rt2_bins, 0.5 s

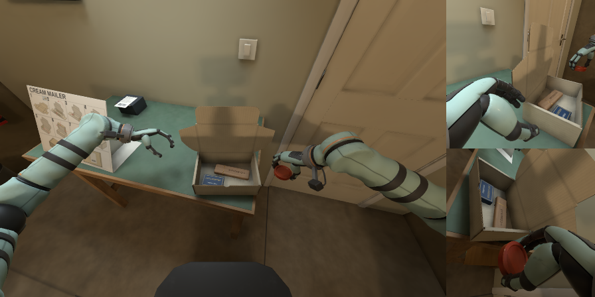R 426 -206 129, 1 -9 -100, 77 63 -5, 51, tips 12 10 104, 17 74 105, 3 72 105. L 502 206 156, -41 -62 -67, -80 60 -7, 41, tips 12 -12 104, 18 -67 105, 3 -66 105. Base. Head 0 40. Camera 150 0 555, 67 0 -74, 0 -100 0

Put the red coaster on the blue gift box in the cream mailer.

0 145 221 127 124 118 164 143 128 128 128 128 128 128 128 128 128 148 133 129 91 169 168 124 128 128 128 128 128 128 128 128 128 128 128 128 128 128
